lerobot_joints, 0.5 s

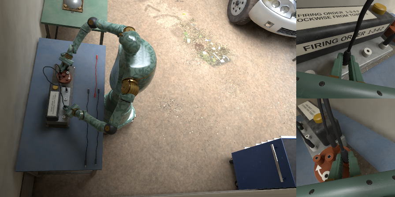R joints 83 28 -132 75 54 17 24, 558 -86 162, 43 71 -56, 86 -51 1, 14. L joints 32 55 -68 93 21 -8 40, 493 238 121, 69 -48 -54, -58 -82 0, 14. Torso joints 469. Base. Camera 312 930 1924, -26 -40 -88, -96 5 26
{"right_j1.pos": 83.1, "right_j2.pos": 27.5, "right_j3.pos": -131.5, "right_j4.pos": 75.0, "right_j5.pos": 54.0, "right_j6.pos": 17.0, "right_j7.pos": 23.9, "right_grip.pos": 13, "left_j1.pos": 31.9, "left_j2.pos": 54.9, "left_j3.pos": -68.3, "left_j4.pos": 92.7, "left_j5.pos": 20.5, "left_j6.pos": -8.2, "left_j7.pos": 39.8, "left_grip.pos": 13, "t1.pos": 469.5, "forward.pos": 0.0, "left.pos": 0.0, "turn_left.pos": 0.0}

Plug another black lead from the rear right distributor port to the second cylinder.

{"right_j1.pos": 82.3, "right_j2.pos": 27.6, "right_j3.pos": -130.8, "right_j4.pos": 74.5, "right_j5.pos": 53.9, "right_j6.pos": 17.3, "right_j7.pos": 23.1, "right_grip.pos": 27, "left_j1.pos": 30.9, "left_j2.pos": 54.5, "left_j3.pos": -67.3, "left_j4.pos": 92.4, "left_j5.pos": 19.7, "left_j6.pos": -7.7, "left_j7.pos": 39.5, "left_grip.pos": 27, "t1.pos": 469.6, "forward.pos": 0.1, "left.pos": -0.1, "turn_left.pos": 0.0}
